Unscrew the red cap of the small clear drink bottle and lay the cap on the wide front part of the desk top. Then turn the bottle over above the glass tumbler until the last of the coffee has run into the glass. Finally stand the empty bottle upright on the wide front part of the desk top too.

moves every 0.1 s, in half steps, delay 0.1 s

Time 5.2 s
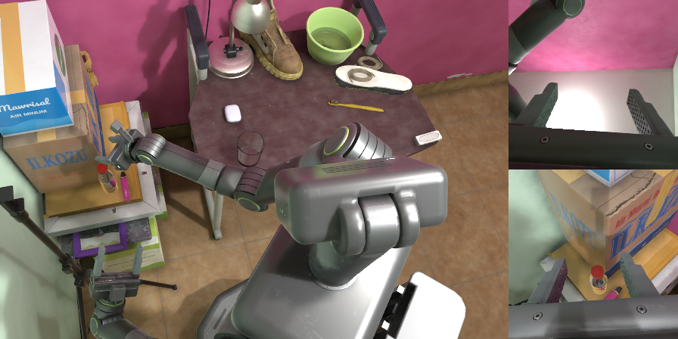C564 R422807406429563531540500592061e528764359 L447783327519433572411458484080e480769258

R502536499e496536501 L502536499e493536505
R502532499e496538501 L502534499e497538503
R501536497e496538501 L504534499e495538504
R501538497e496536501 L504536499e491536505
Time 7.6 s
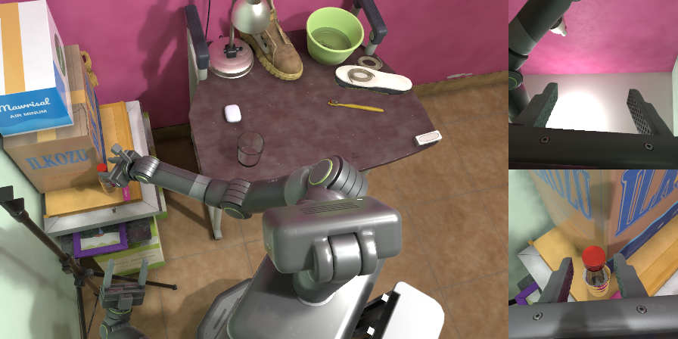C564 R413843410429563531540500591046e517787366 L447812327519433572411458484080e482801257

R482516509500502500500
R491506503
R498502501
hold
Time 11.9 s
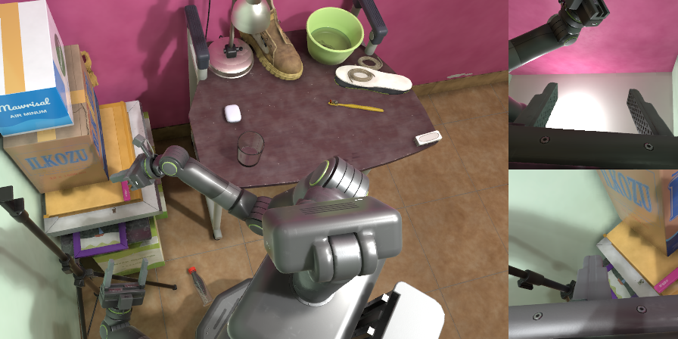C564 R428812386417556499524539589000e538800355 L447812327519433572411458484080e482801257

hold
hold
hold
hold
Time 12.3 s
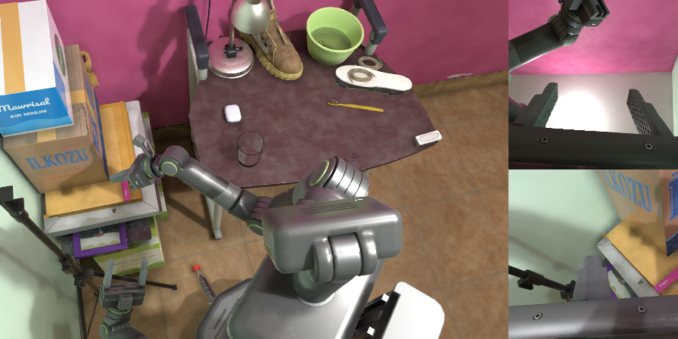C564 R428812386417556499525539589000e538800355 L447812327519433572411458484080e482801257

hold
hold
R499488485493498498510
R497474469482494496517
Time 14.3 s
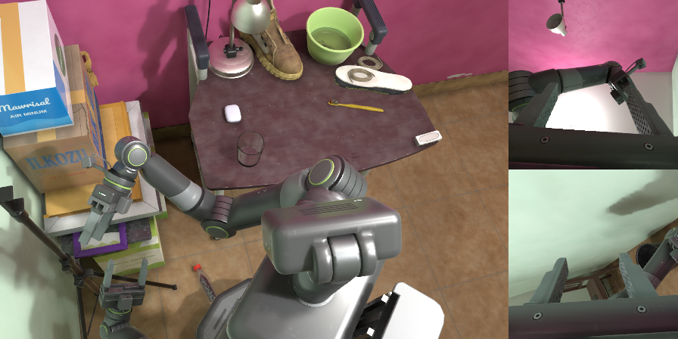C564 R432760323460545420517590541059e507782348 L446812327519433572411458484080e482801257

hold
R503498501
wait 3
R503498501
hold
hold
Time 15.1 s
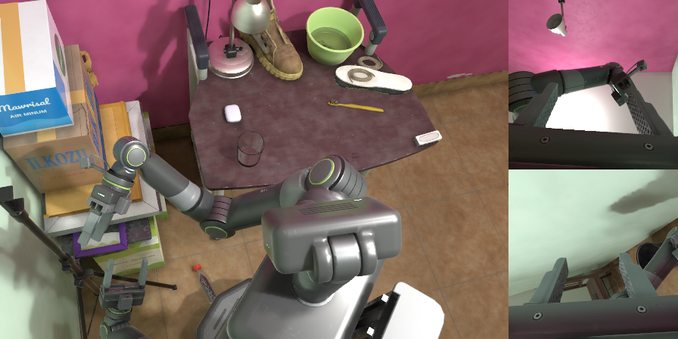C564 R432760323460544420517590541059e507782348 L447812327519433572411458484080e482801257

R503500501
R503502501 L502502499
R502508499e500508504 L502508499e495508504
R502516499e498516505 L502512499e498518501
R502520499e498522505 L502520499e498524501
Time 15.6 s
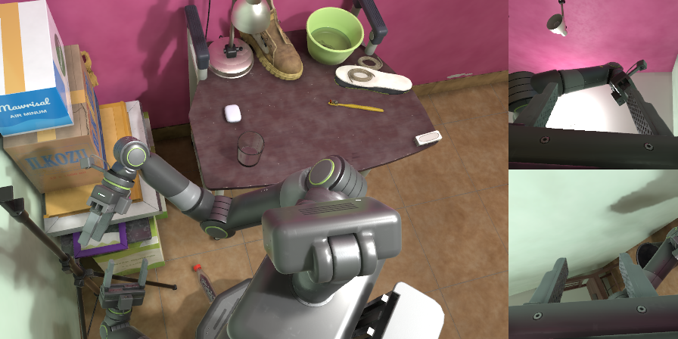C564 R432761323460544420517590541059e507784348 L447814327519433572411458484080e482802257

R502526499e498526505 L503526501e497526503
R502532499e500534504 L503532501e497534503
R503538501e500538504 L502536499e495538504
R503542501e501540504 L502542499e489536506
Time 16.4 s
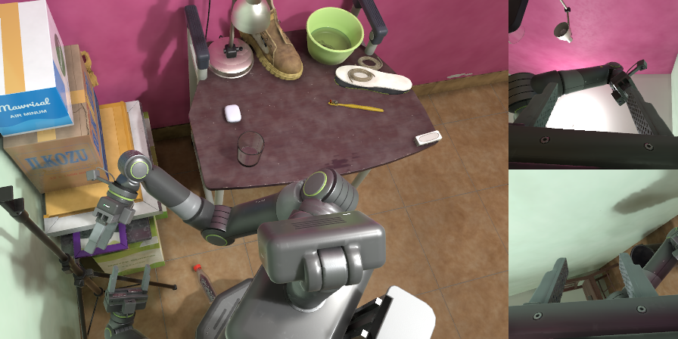C564 R432779323460544420517590541059e507801348 L447831327519433572411458484080e480818258

R502538499e500538504 L503536501e496538501
R502538499e500538504 L502538499e495538504
R503538501e500540504 L502540499e493538505
R503540501e500540504 L502540499e493538505
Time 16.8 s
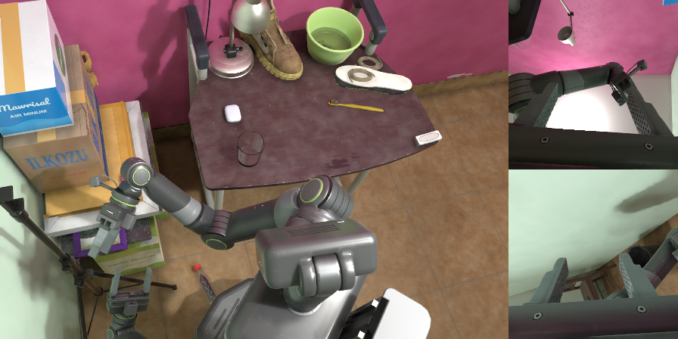C564 R432788323460544420517590541059e507810348 L447840327519433572411458484080e480827259

R502538499e500538504 L502536499e498540501
R502536499e498538505 L502534499e500540500
R502538499e500540504 L502538499e496538501
R503538501e500540504 L502538499e495538504
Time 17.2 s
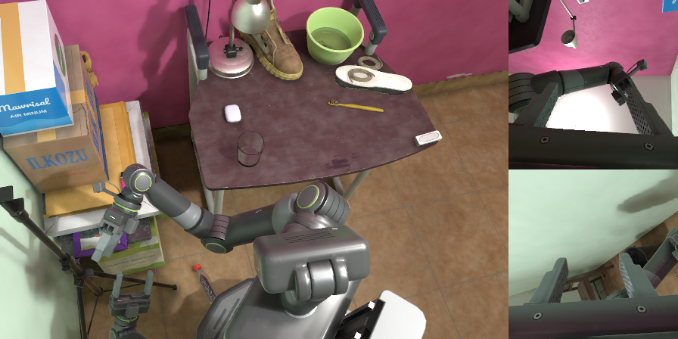C564 R432797323460544420517590541059e507819348 L447849327519433572411458484080e480836258

R502538499e500538504 L502536499e496538501
R502536499e499538503 L502536499e498538501
R502540499e501540502 L502540499e493536505
R503540501e501540504 L503540501e493536505
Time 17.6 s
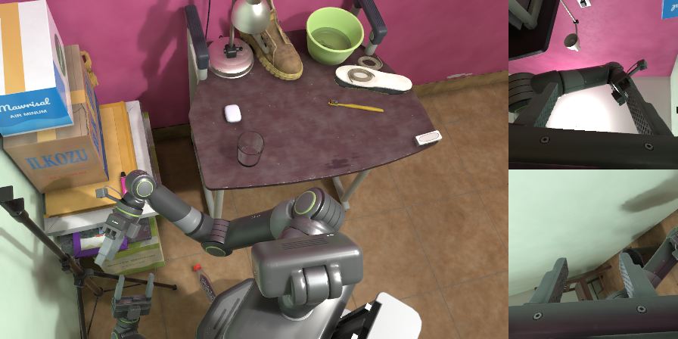C564 R432806323460544420517590541059e507828348 L447858327519433572411458484080e480845258

R502538499e500540504 L501536502e495538504
R502536499e499538503 L502536499e498540501
R502536499e499538503 L502536499e500540500
R503538501e500540504 L502536499e500540500
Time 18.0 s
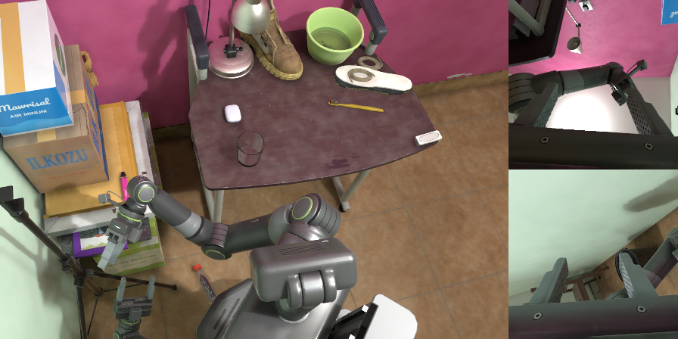C564 R432814323460544420517590541059e507837348 L447867327519433572411458484080e480854258

R503540501e501540504 L502538499e495538504
R502540499e501540502 L502538499e493536505
R502538499e499538503 L500536500e495538504
R502538499e499540503 L502538499e495538504
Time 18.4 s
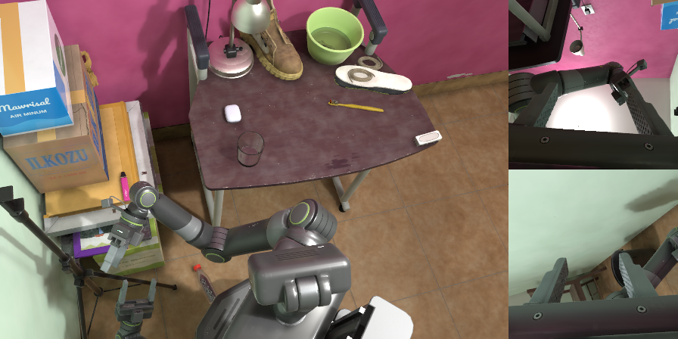C564 R432824323460544420517590541059e507846348 L447876327519433572411458484080e480862258

R502536499e499538503 L502538499e496538501
R502534499e499538503 L502534499e500540500
R502536499e500538504 L502536499e498540501
R502538499e500540504 L503538501e497538503
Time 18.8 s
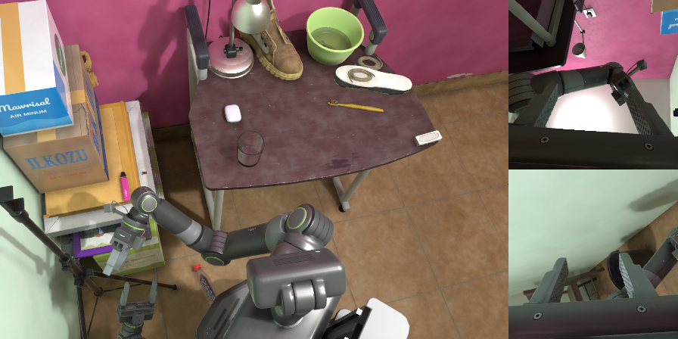C564 R432832323460544420517590541059e507854348 L447884327519433572411458484080e480871258

R503540501e500540504 L501538502e497538503
R503540501e501540504 L500540500e495540504
R502540499e501540502 L502540499e496540501
R502540499e499540503 L502538499e498540501
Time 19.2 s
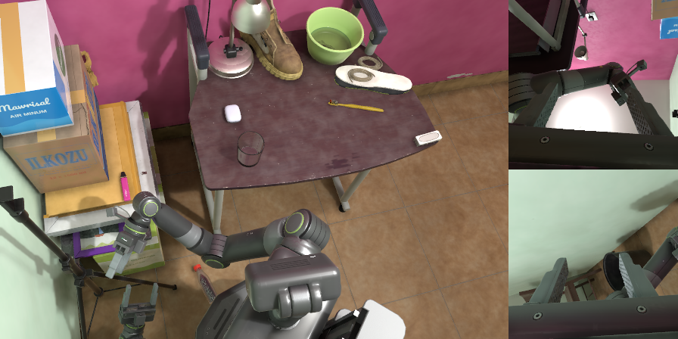C564 R432841323460544420517590541059e507864348 L447894327519433572411458484080e480880259

R502540499e501540502 L502538499e496538501
R502538499e499538503 L502536499e498538501
R500536500e499538503 L502536499e498538501
R502536499e500538504 L502538499e496538501
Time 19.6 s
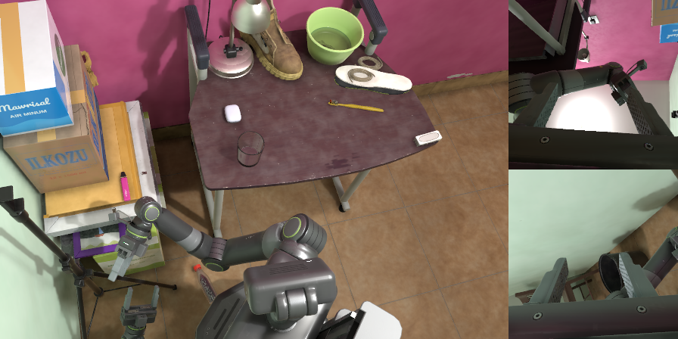C564 R432850323460544420517590541059e507872348 L447902327519433572411458484080e480889258

R503536501e500538504 L500534500e498540501
R502530499e496536506 L500530500e507542495
R502524499e494532507 L502524499e511542494
R502516499e498522505 L502516499e505528496
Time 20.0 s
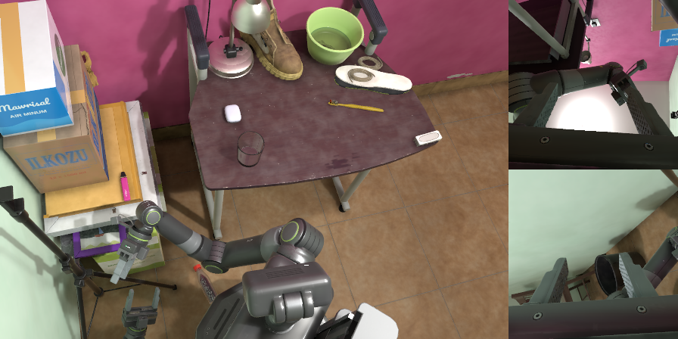C564 R432858323460544420517590541059e507880348 L447910327519433572411458484080e481899257

R500510500e500512504 L502510499e498512501
Le495502504
hold
hold
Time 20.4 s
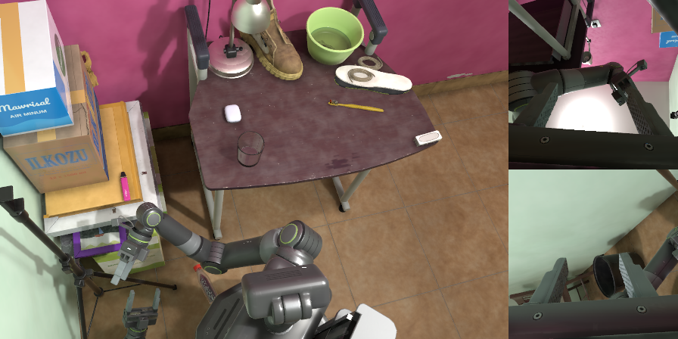C564 R432860323460544420517590541059e506882348 L447912327519433572411458484080e482900257

hold
R510514503497498497500
R521532505494498496500
R536554510491498493500
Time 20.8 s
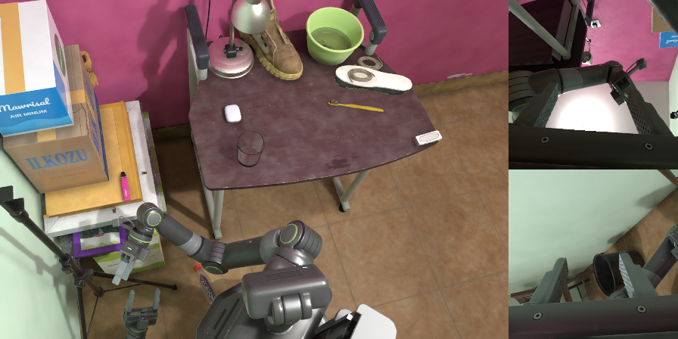C564 R434863324462543418518590539059e509884348 L447912327519433572411458484080e482900257

R550572514486496490500
R559582515486496490500
R564584512488498492500
R568584511493498492500
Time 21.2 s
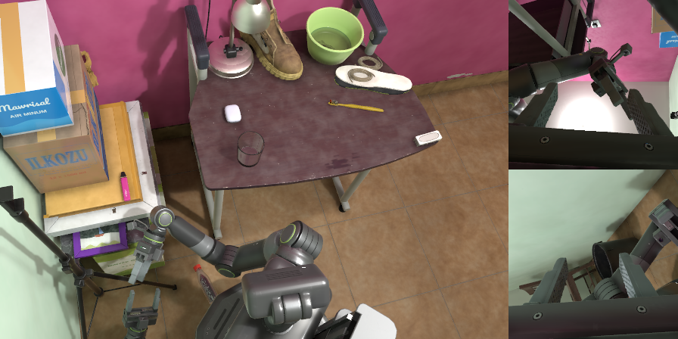C564 R446881327466538414524592531059e523894347 L447912327519433572411458484080e482900257

R569584513495500493500
R569586513500502494500
R569586513506504493500
R566588516512504491500
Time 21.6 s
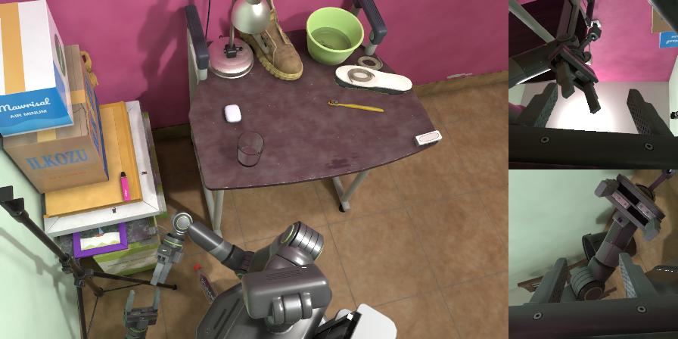C564 R462900330467539414529591530059e541901344 L447912327519433572411458484080e482900257

R559592521517506489500
R550598526525510487500
R545602535531512484500
R533602543533514479500
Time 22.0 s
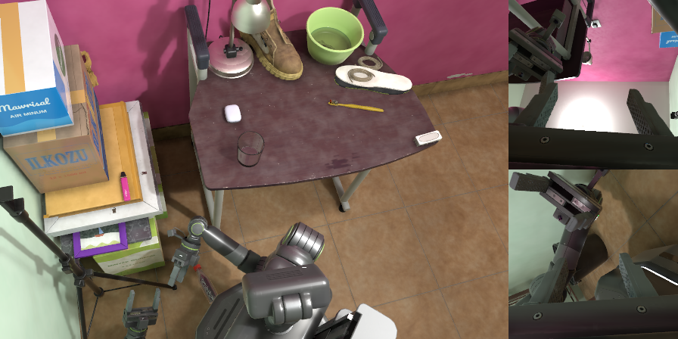C564 R473921336466557425540581543059e554904341 L447912327519433572411458484080e482900257

R525604550533516475500
R520602554533516473500
R518600560535516472500
R514600561534518470500
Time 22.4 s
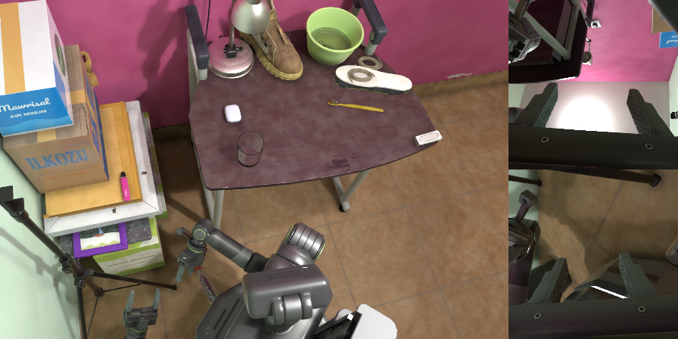C564 R478944348472579446560558555059e556905341 L447912327519433572411458484080e482900257

R514598561531520469500
R517596562531520467500
R520596561531518467500
R523592556529516470500
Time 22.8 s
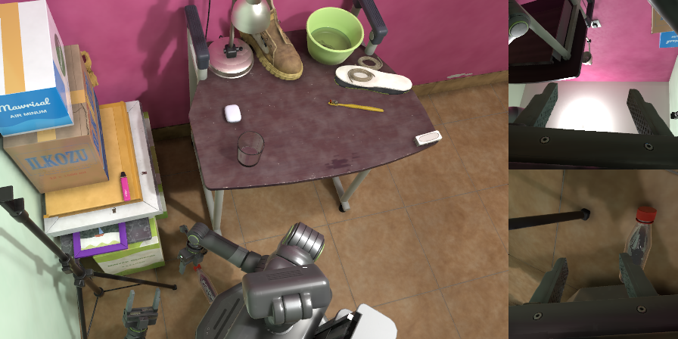C564 R481967362487594470579528555059e552904344 L447912327519433572411458484080e482900257

R524582549528516473500
R522560537522512479500
R515538522515508488500
R508518510507504495500
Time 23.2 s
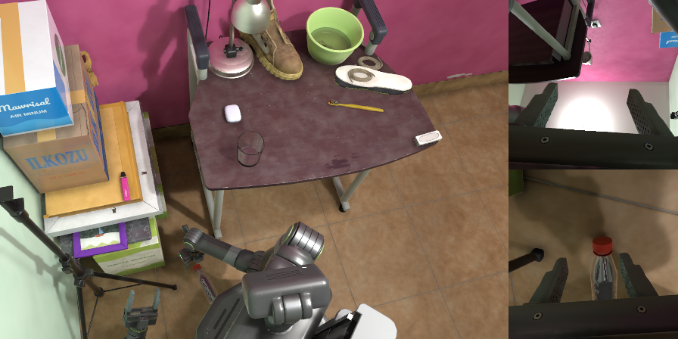C564 R486981370501599486586506550059e547903347 L447912327519433572411458484080e482900257

hold
hold
R500498500
hold
hold
R498498501
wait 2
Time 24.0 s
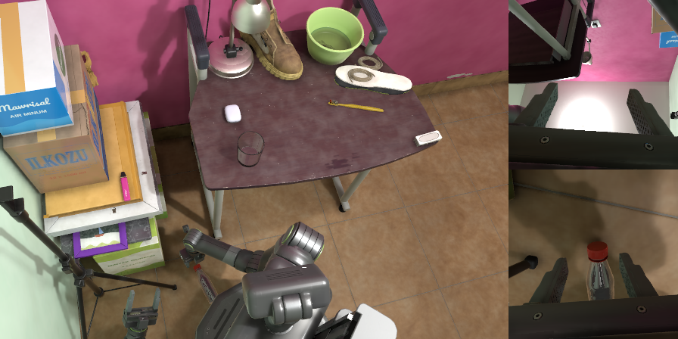C564 R486981371501599487587506550059e547903347 L447912327519433572411458484080e482900257

hold
R502512495501502497500
R505526492501502497494
R509542490501502497500
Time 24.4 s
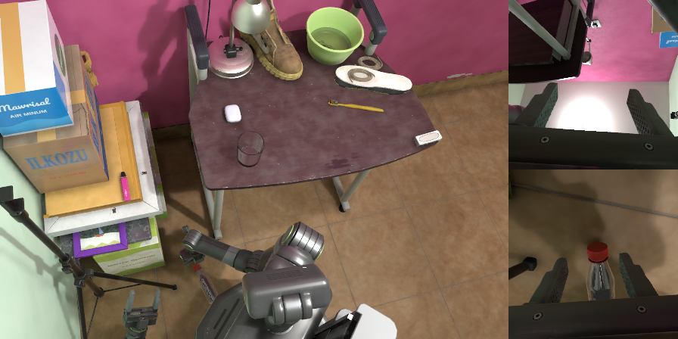C564 R486984370502599487587504549059e546903347 L447912327519433572411458484080e482900257

R513552489501504497489
R509550490
R504542494500502500487
R502528499
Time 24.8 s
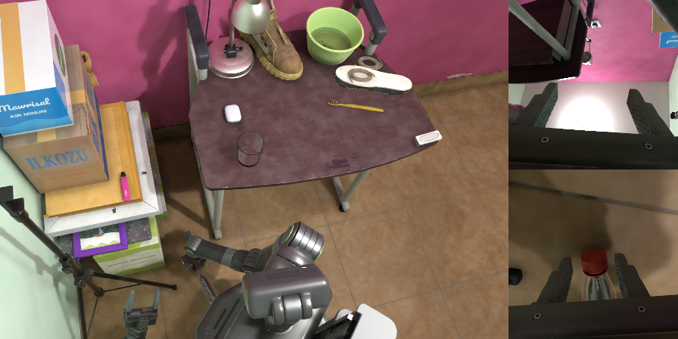C564 R488995368503599487588503547046e542901349 L447912327519433572411458484080e482900257

R500516500
R500508500
hold
hold
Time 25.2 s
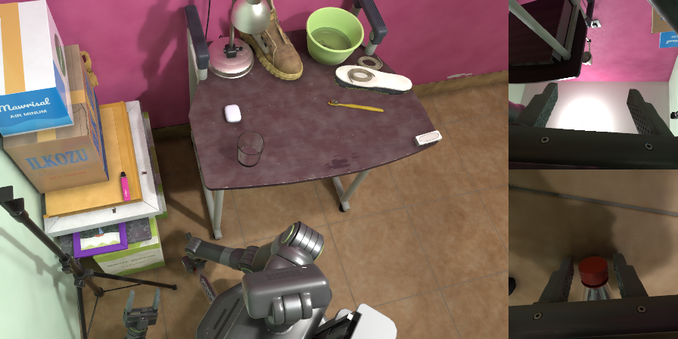C564 R488998368503599487588503547046e540901351 L447912327519433572411458484080e482900257

R500496500501500502460
R500498500501500502460
R500500500500500500460
hold
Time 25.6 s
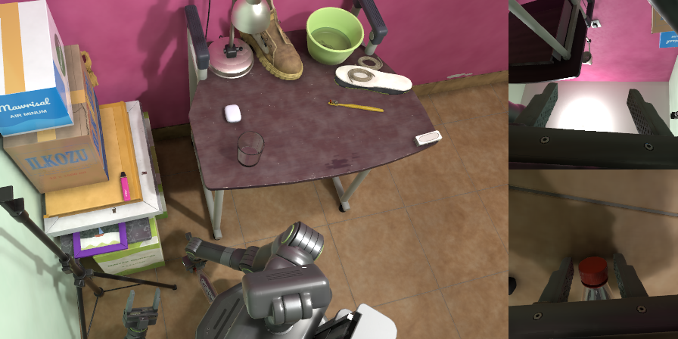C564 R488998368503599488588503547033e541901351 L447912327519433572411458484080e482900257

R500498500500500500467
hold
hold
hold
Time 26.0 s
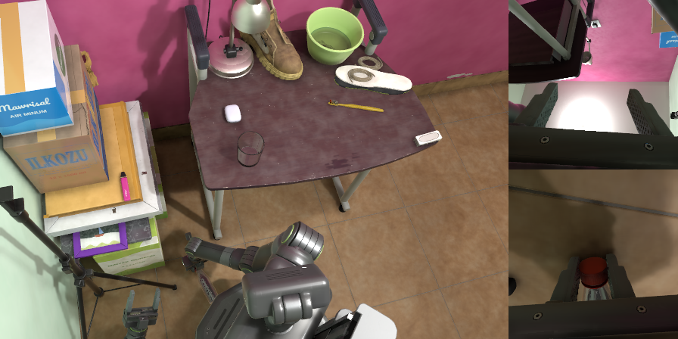C564 R488998368503599488588503547029e541901351 L447912327519433572411458484080e482900257

hold
hold
R499496503
R496490508
R492480514
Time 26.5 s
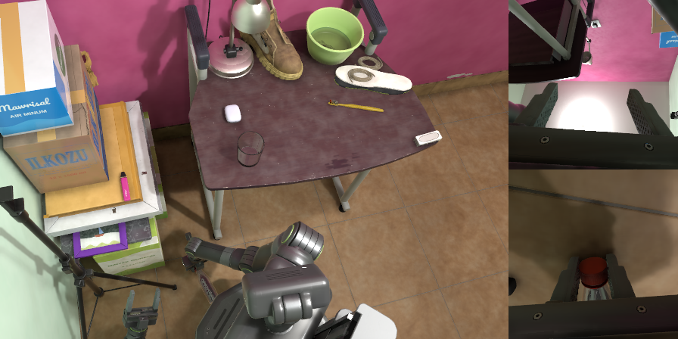C564 R488998368503599488588503547029e541901351 L447912327519433572411458484080e482900257

R489470517501498504500
R485458518503494509500
R480448516504492518500
R476438511508488527500
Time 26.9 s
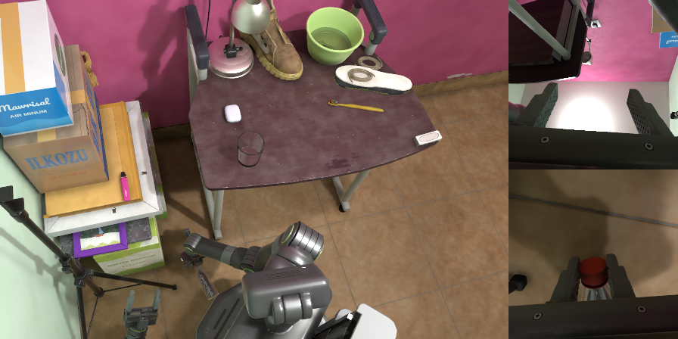C564 R485990372498599489586507550029e545902349 L447912327519433572411458484080e482900257

R475432507512486534500
R475424503514484538500
R478416499515482541500
R482406498516482543500
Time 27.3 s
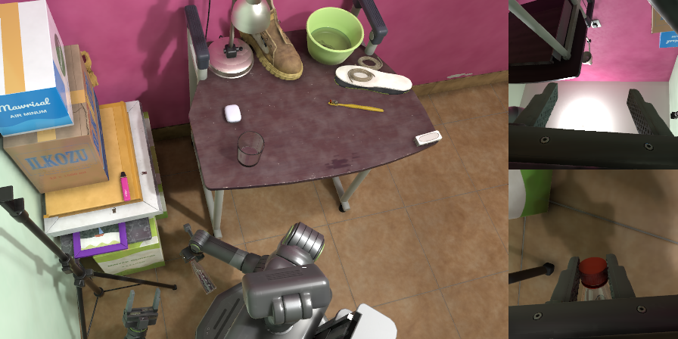C564 R479974373473596496576524560029e558905340 L447912327519433572411458484080e482900257

R486400497518482542500
R487396494517482541500
R491392488517482541500
R494388485516480543500
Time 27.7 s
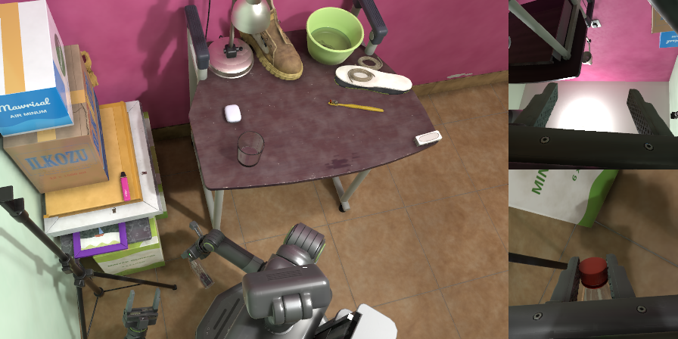C564 R477952372444583502557536574029e569904330 L447912327519433572411458484080e482900257

R497386480516480543500
R499386475516480543500
R500388470514480544500
R504392464512478543500
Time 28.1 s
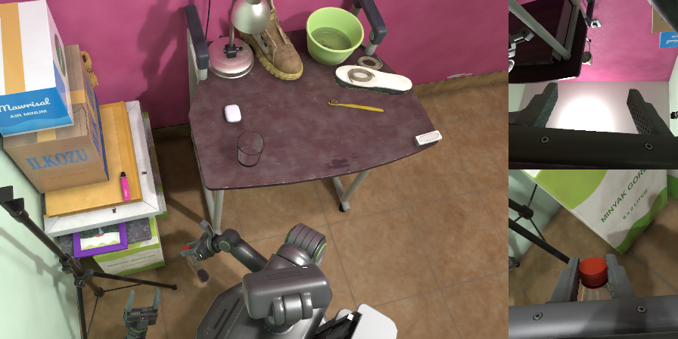C564 R476927368421561501532541585029e579903323 L447912327519433572411458484080e482900257

R508394459512478543500
R512398453510478543500
R517402449507476542500
R525408446507474542500
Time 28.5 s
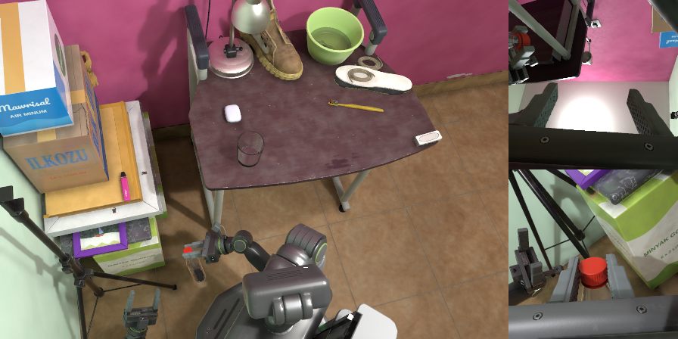C564 R479904358406533490504540591029e586900318 L447912327519433572411458484080e481900257

R532412443506474540500
R536424446505478537500
R537438455505480532500
R530454465504486522500
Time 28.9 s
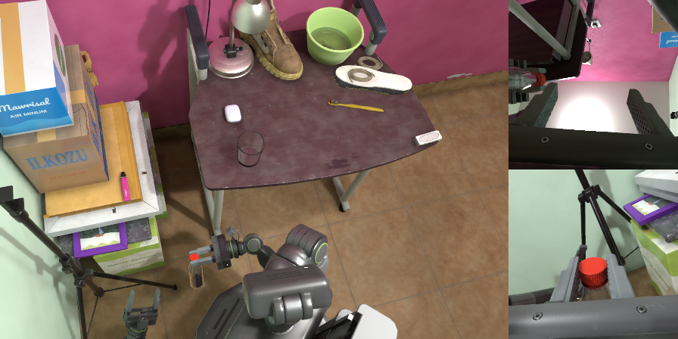C564 R486886347404506474477533592029e594897314 L447912327519433572411458484080e481900257

R520472478501490515500
R508486488
R503496497
hold
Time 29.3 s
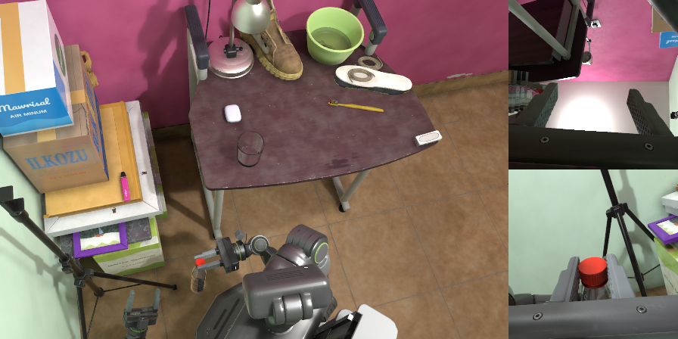C564 R490881342405497468469530590029e596896313 L447912327519433572411458484080e481900257

hold
R500498500 L500498500
R502494499 L500492500e498494501
R502486499e500488500 L500486500e500488500
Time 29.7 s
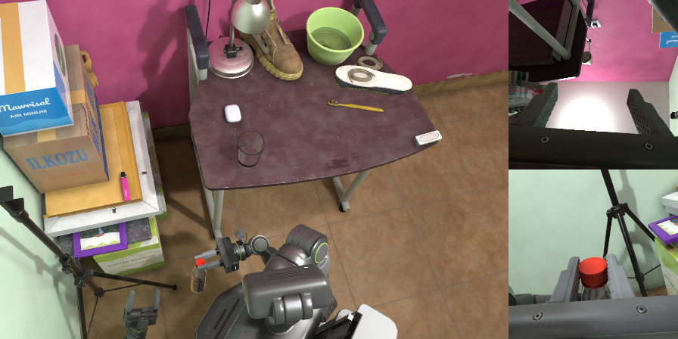C564 R490881343405498468469530590029e596896313 L447912327519433572411458484080e481900257

R500480500e500482500 L502480499e498480501
R500474500e498474501 L502474499e498474501
R502468499e500468500 L502466499e498466501
R502462499e500462500 L502462499e498462501
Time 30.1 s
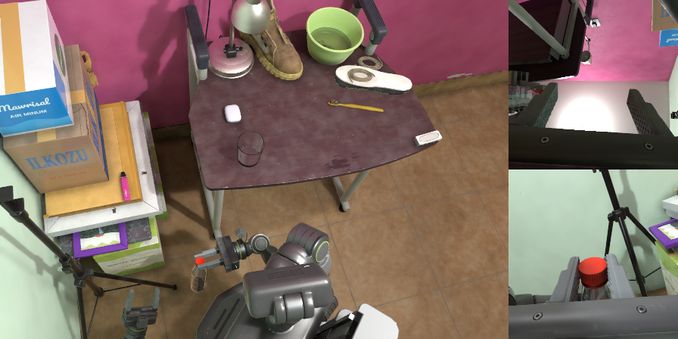C564 R490876343405498468469530590029e596890313 L447907327519433572411458484080e482894257

R500458500e498460501 L500456500e500460500
R500452500e499460503 L500450500e505462496
R502448499e497460503 L502448499e509462495
R502452499e498460501 L502452499e506460498
